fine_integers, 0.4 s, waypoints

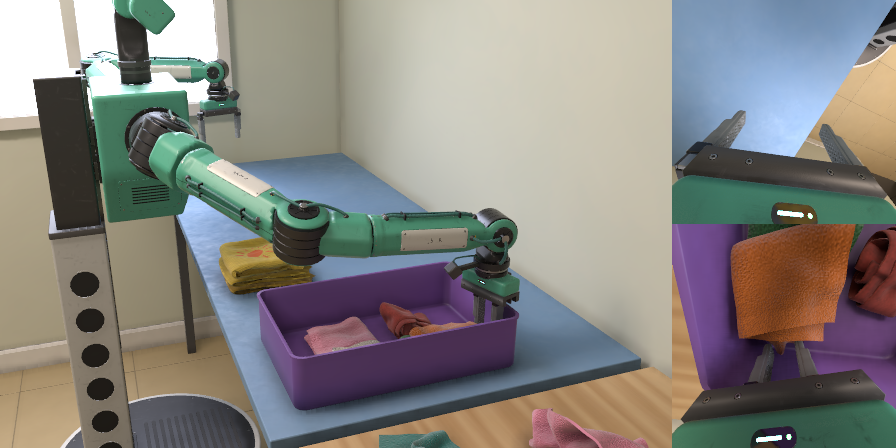R 638 -638 56, -1 0 -100, -28 96 1, 32. L 329 507 234, 0 0 -100, -97 -24 0, 110. Base. Camera -58 -1732 740, 31 89 -34, 94 -33 -2
63831,-63773,5566,4498,-31022,-78,3163,32895,50739,23373,24702,-19404,-58,10955,0,0,0

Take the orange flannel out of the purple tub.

63097,-63711,11608,4501,-31025,-79,3163,32879,50760,23368,24695,-19398,-47,10955,-1,-6,-1
